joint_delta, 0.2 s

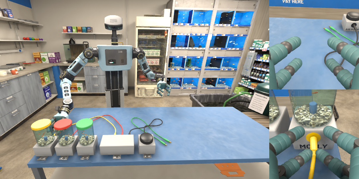R joints 4 49 -27 81 136 24 12, 581 -455 919, 91 -24 -32, -26 -97 0, 25, tips 19 -20 131, 19 20 131, -19 9 128, -19 -10 128. L joints -26 28 13 125 42 -30 79, 494 309 1044, 93 -20 -32, -21 -98 0, 36, tips 19 26 131, 19 -26 131, -19 -26 131, -19 26 131. Torso joints 821. Base. Camera 1280 -193 1411, -89 28 -35, 30 95 1

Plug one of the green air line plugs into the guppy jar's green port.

R548471494439483471498501t500501500i500499500m500476486r500524486 L508498496496495496501501i500500500r500500500 B500500500
